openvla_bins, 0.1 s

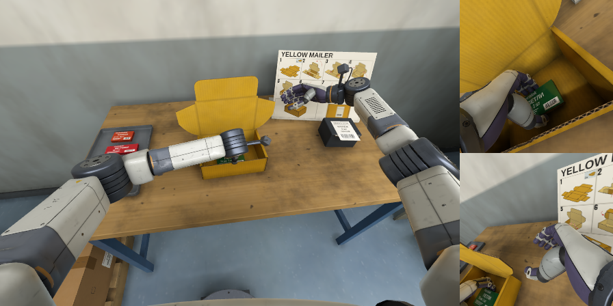R 225 -199 719, -85 44 28, -17 -74 65, 54, tips 15 12 124, 21 81 126, 4 82 125, -12 82 122, -27 84 109. L 8 23 726, 0 66 75, 17 74 -65, 60, tips 15 -10 124, 21 -85 125, 4 -85 125, -12 -86 121, -27 -83 110. Base. Head -2 49. Camera 580, 0 -66 -75

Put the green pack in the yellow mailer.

128 128 128 128 128 128 144 128 128 128 128 128 128 128 128 128 128 128 128 128 128 128 128 128 128 128 128 128 192 128 128 128 128 129 128 128 130 128 128 128 128 128 128 128 128 128 128 128 128
